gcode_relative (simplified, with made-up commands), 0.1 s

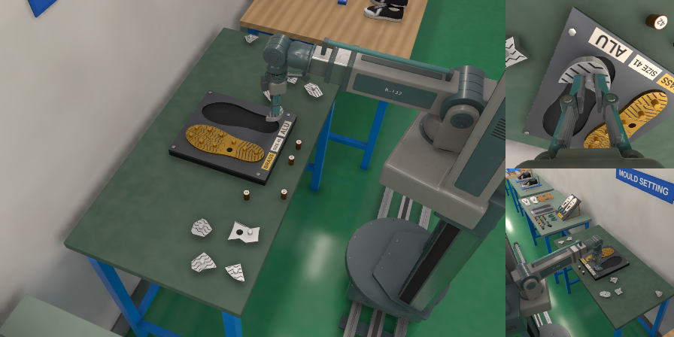R 551 147 950, 0 0 -100, -71 70 0, 13. Base. Camera -13 1063 2009, 36 -50 -79, -82 -58 -1

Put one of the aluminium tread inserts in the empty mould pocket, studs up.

G91 G1 X0.0 Y1.3 Z-0.4 A0.1 B-0.1 C-0.3 S0.4
